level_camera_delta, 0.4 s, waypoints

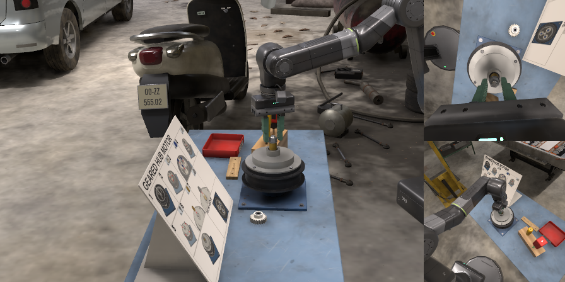R 143 623 1531, 0 100 0, -97 0 -25, 30. Base. Camera 806, -2 38 92, 100 4 0

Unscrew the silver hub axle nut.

R500499500500601500500 B500500500
